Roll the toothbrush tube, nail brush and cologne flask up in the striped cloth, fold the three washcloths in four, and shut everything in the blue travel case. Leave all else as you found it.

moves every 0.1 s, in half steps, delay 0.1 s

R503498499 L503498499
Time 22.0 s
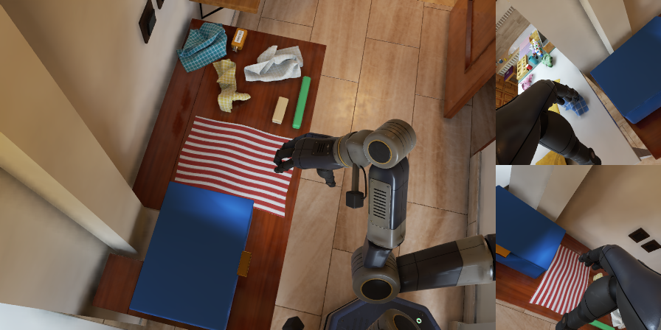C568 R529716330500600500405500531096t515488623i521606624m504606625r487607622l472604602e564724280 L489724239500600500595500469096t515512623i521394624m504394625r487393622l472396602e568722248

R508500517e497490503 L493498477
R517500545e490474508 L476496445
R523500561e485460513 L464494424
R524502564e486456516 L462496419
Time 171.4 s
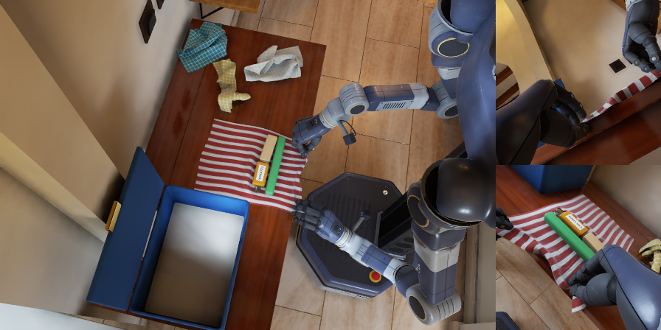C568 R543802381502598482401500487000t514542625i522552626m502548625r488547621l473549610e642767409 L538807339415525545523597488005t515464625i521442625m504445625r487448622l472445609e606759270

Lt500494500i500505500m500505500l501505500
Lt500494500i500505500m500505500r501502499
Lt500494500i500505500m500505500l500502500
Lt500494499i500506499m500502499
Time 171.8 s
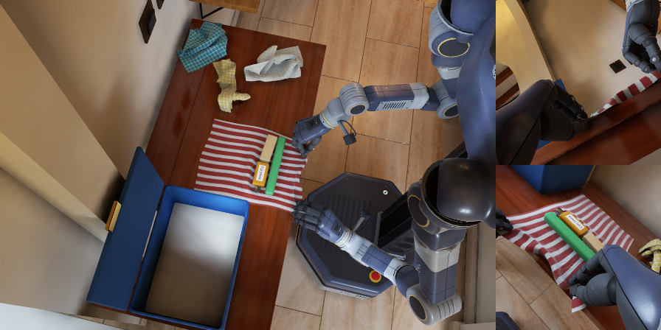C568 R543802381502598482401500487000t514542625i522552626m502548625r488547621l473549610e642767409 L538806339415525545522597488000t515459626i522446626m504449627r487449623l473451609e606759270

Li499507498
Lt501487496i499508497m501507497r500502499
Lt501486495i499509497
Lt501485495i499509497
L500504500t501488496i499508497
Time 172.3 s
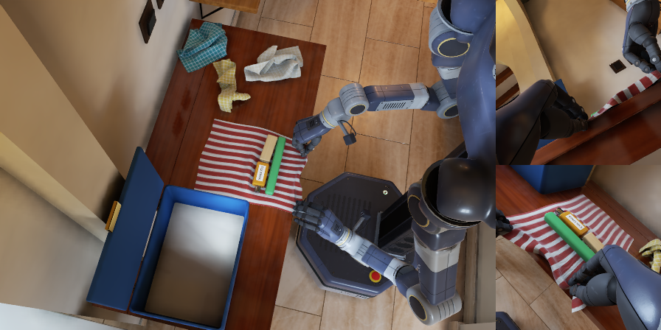C568 R543802381502598483401500487000t514542625i522552626m502548625r488547621l473549610e642767409 L538806339414525545522597488000t515458626i522447626m504449627r487450622l472451609e606759270

hold
Lt501486496i499509497m500507497
L502504501t501487496
Lt501488496i498508497
Lt501487496i498509497
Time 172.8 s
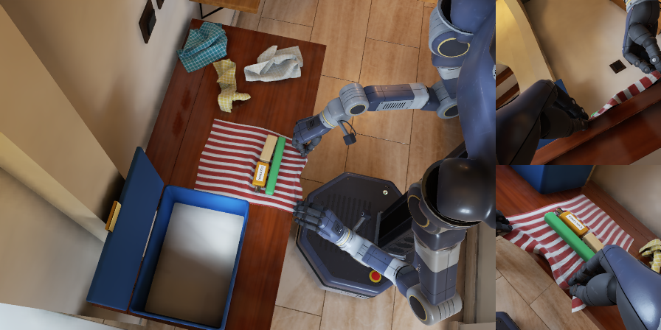C568 R543802381502598482401500487000t514542625i522552626m502548625r488547621l473549610e642767409 L538806339414525545522597488000t515458626i522447626m504449627r487451622l472451609e606759270

L503502499t501485495
Lt502483495i499509497
L503502499t502482494i499510496m501508496
Lt502481494i499511496r500501500
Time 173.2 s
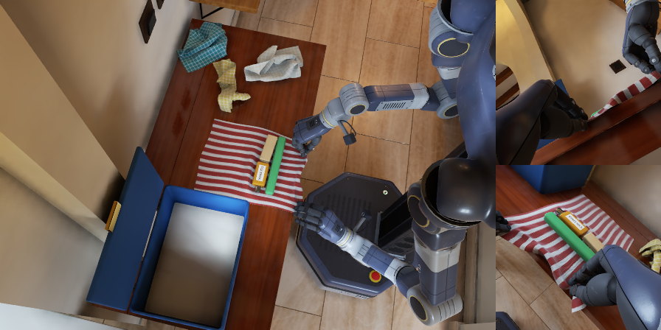C568 R543802381502598482401500487000t514542625i522552626m502548625r488547621l473549610e642767409 L539806339415525545522597488000t515458626i521447626m504449627r488451621l472451609e606759270

L502500501t502481493
L504500502t502480493i499513495r500501499
L504498500t502479492i498514495m500509496r500502499
Lt502478492
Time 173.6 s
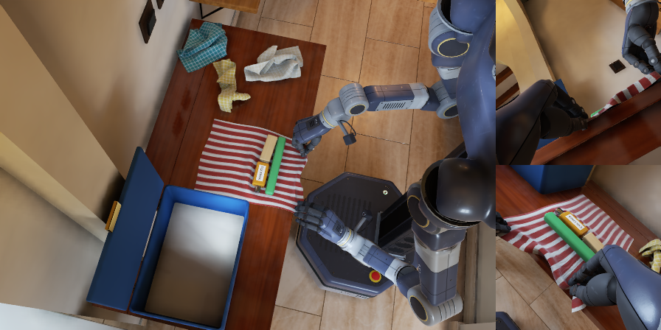C568 R543802381502598482401500487000t514542625i522552626m502548625r488547621l473549610e642767409 L539806339415526545523597488000t515457626i522447627m504450627r488452621l472451609e607759270

L503500499t502477491i498515494m501508496
Lt503475490i499516494
Lt503474490m502508496
Lt502473489m501508495r501501500
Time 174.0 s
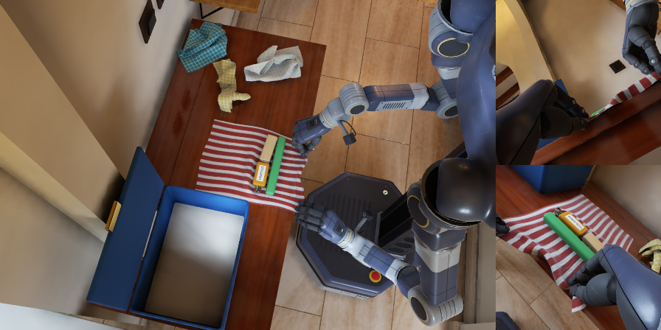C568 R543802381502598482401500487000t514542625i522552626m502548625r488547621l473549610e642767409 L540806339415526545523597488000t516457626i524447626m504452627r487454620l472451609e607759270

Lt501472488i495517493m501508495
Lt501471487
Lt501470487
Lt501469486i494518492m500508495
Lt501468485
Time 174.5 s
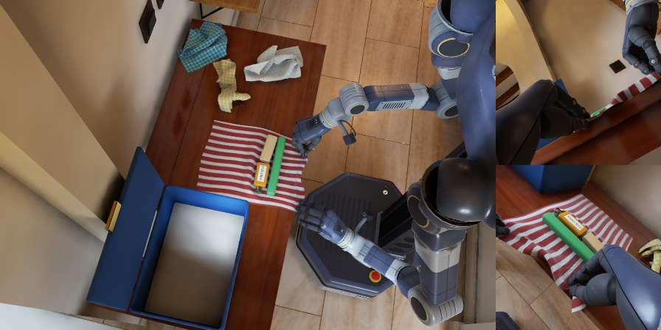C568 R543802381502598482401500487000t514542625i522552626m502548625r488547621l473549610e642767409 L540806339415526545523597488000t517457626i525448626m505453626r488455620l472451609e607759270

Lt502467484i494519491m500509495
Lt503466484i496521491r500501499
Lt503466483i496522490
Lt503466483
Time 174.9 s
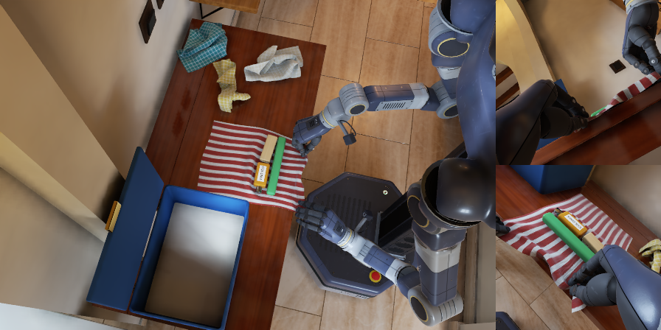C568 R543802381502598482401500487000t514542625i522552626m502548625r488547621l473549610e642767409 L540806339415526545523597488000t517455625i524446627m503455624r488455620l472451609e607759270

hold
hold
R500496500 L499492502497500497500
R500492500 L498486504495500491500
R500490500 L498486504494500489500
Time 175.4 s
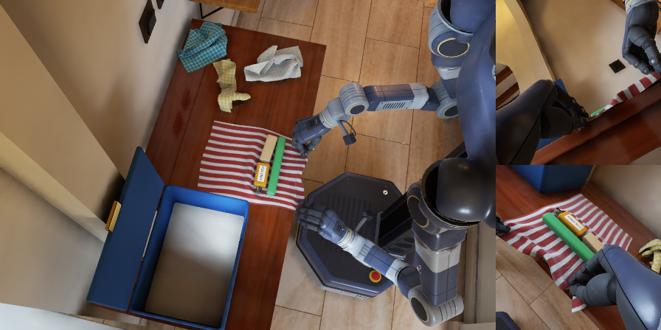C568 R543802381502598482401500487000t514542625i522552626m502548625r488547621l473549610e642767409 L539806339415527545524596487000t516454625i523446627m503455624r488456619l472451609e607758269

R500492500 L498486505494500489500
R498492499 L498484505494500489500
R498492499 L497484503494500489500e504480477
R500492500 L497484503494500489500
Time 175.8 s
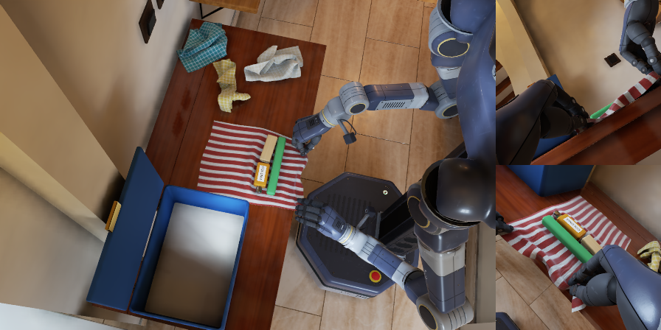C568 R543800381502598483401500487000t514542625i522552626m502548625r488547621l473549610e641768409 L539803340418537544532593483000t516454625i523446627m503455624r488456619l472451609e610754264

R500492500 L498486505493500490500
R498492499 L498486505493500490500
R498492499 L498486504495500491500
L499490502496500494500
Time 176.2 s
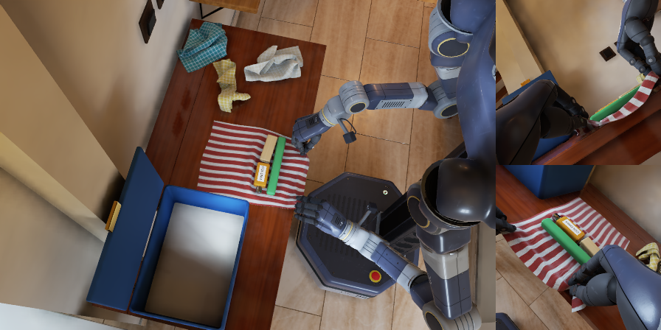C568 R542798381502598483401500487000t514542625i522552626m502548625r488547621l473549610e640768409 L538800341421546542540589479000t516454625i523445627m503455624r488456619l472451609e611750260

hold
hold
hold
Le507502503
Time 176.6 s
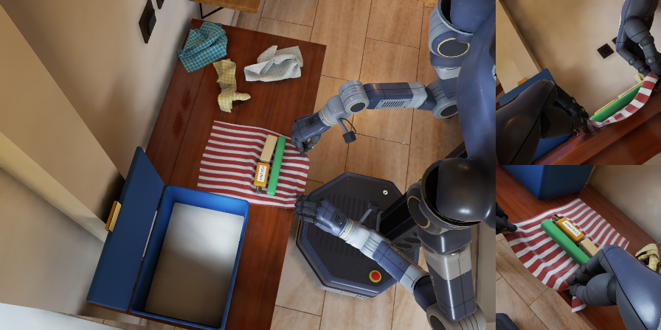C568 R542798381502598483401500487000t514542625i522552626m502548625r488547621l473549610e640768410 L538799341423548541543587477000t516454625i523445627m503455624r488456619l472451609e612749259

Le525502512
Le537502519
R502498501 Le538500524
Le537500525
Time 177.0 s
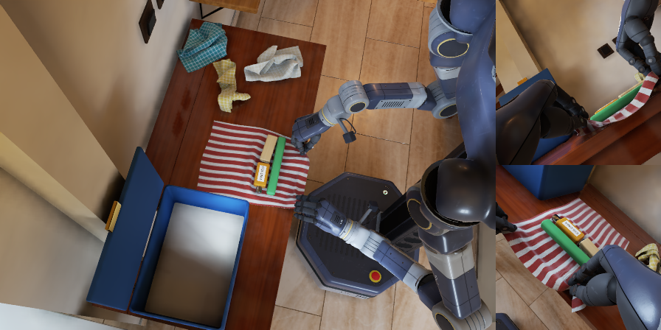C568 R542798381502598483401500487000t514542625i522552626m502548625r488547621l473549610e639769410 L538799341422548541543588477000t516454625i523445627m503455624r488456619l472451609e617749262

R499496502 L497496503498500495500e534496518
R497492503 L491488505494500489500e530488507
R494488504 L489484504491500485500e526484501
R491486505 L491484505492500483500
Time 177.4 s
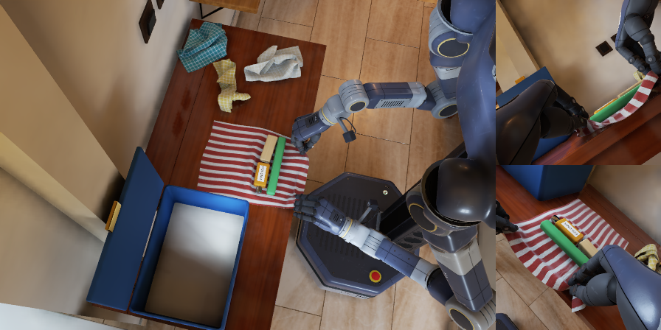C568 R542797381502598482401500487000t514542625i522552626m502548625r488547621l473549610e639769410 L537798341425552540546585475000t516454625i523445627m503455624r488456619l472451609e625748266

R491486505 L491484505492500483500
R494488504 L489482506491500485500
R492490503 L487482505490500482500
R489490504499500497500 L486482507491498481500
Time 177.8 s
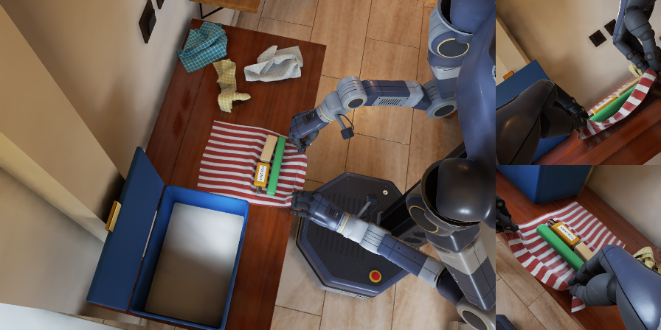C568 R540794382502598483401500487000t514542625i522552626m502548625r488547621l473549610e636770410 L534795342432564536556577470000t516454625i523445627m503455624r488456619l472451609e629745266

R489490504498498495500 L484482506489496480500
R489488504498498495500 L481480507489496480500
R489490504498500495500 L483480508490498478500
R488490503498500495500 L486482507490498478500
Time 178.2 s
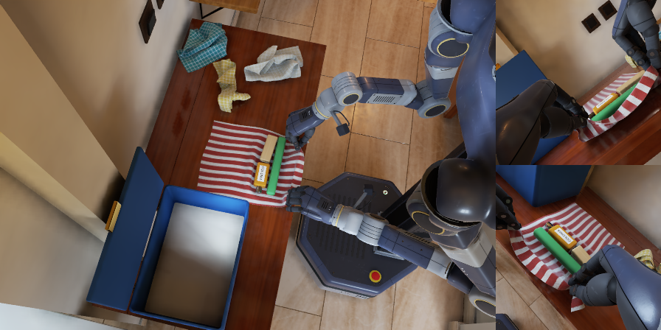C568 R537792382505598482401503486000t514542625i522552626m502548625r488547621l473549610e630771411 L531792343442576529568565466000t516454625i523445627m503455624r488456619l472451609e637746276

R488492503498500495500 L483484508489498480500
R488494503498498495500 L481488507490498478500
R487494505499498493500 L480490504490496478500
R485494504499498493500 L480490504490496478500
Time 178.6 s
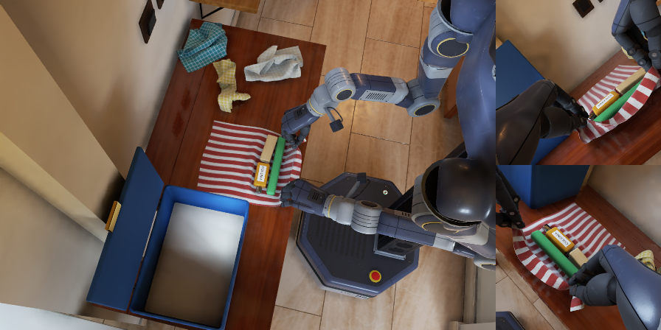C568 R534790383510598480401507486000t514542625i522552626m502548625r488547621l473549610e623772413 L527789344455587521578550463000t516454625i523445627m503455624r488456619l472451609e644750301

R486496502499498493500 L480490504490498478500
R488496501499500493500 L480490504490498478500
R486494502501500494500 L480494504490496478500
R486496502499498493500 L481496502492496479500
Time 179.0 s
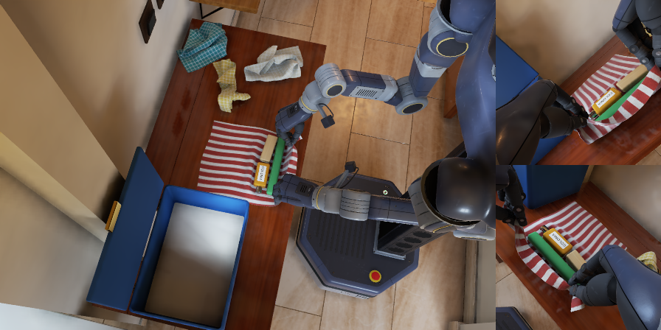C568 R531789384515597480402512485000t514542625i522552626m502548625r488547621l473549610e615773414 L523787345470595513586533461000t516453625i523445627m503455624r488456619l472451609e636757317

R486498502499498493500 L480498504494496480500
R486498502499498493500 L482498505491496481500
R486498502499498493500 L482498505491498481500
R486496502499498493500 L482496505493498481500
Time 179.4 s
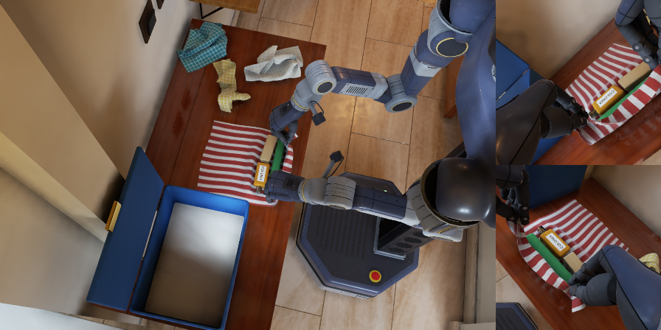C568 R528789384521595479403518483000t514542625i522552626m502549625r488547621l473549610e608773416 L519786346485599506591516463000t516453625i523445627m503455624r488456619l472451609e621766317

R486498502500498491500 L482500505493496481500
R486502502500498491500 L483504503493496481500
R488504503499498493500 L482504505495498482500
R488504503499498493500 L482504505494498484500
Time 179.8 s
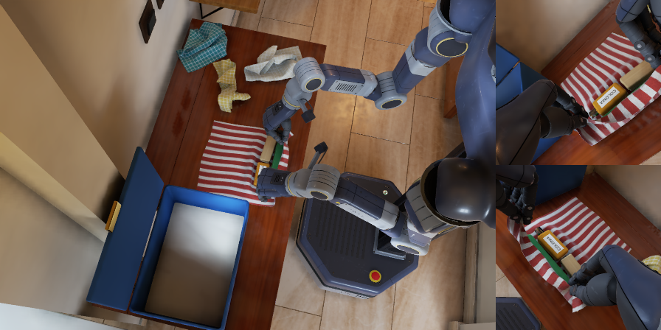C568 R525789385528594479405525482000t514542625i522552626m502549625r488547621l473549610e601771417 L515787347499600500594500465000t516453625i523445627m503456624r488456619l472451609e603772311

R488504503500498491500 L482506505494496484500
R488506503500498491500 L482506505495496482500
R490506502499498493500 L482506505494498484500
R490506502499498493500 L485508504495500487500
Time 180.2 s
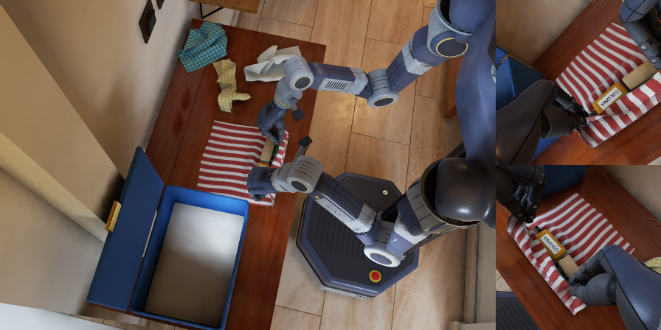C568 R522790386535591479407531480000t514542625i522552626m502549625r488547621l473549610e595770418 L511788348513599495594486468000t516453624i523445627m503456624r488456619l472451609e585772305

R492506503499498493500 L489510504497500488500
R492506503499498493500 L489512504497500488500
R493508501499498493500 L488512503496500489500
R491508500499498493500 L486510502496500489500
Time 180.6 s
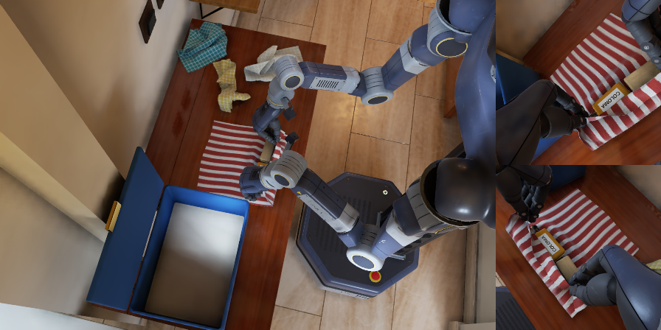C568 R519792386540589479409536478000t514542625i522552626m502549625r488547621l473549610e591769419 L508791349523597492592476468000t516453624i523444627m503456624r488456619l472451609e575771302

R493506501498498495500 L490510502496500489500
R495506502500498496500 L493512501497500492500
R497506503500498496500 L495512502499500493500
R497506501 L495510502499500493500
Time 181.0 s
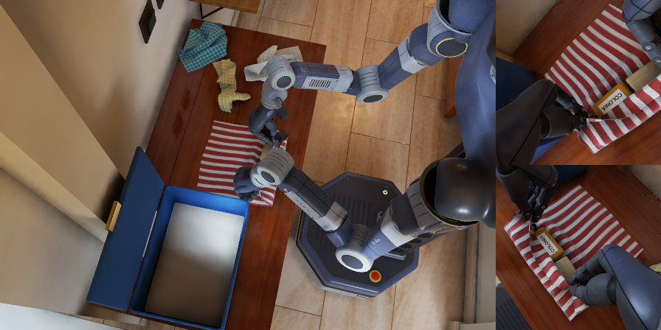C568 R518793387545587479412540476000t514542625i522552626m502549625r488547621l473549610e588768420 L506793349531595489589467469000t516452624i523444627m503456624r488456619l472451609e568769302

R497506501499500497500 L495512502496500494500
R497508501498500495500 L495512502496500494500
L497508501
R500500500
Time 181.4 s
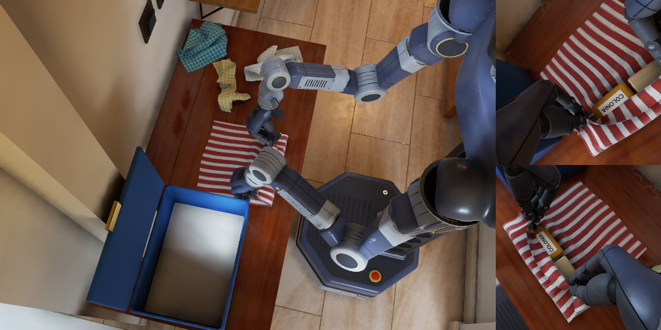C568 R517795387548585479413543475000t514542625i522552626m502549625r488547621l473549610e586767420 L505796349536592487587462470000t516452624i523444627m503456624r488456619l472451609e565768302

hold
hold
R500500500
R497500501t504525488i497484493m502496497r499504501l498504500
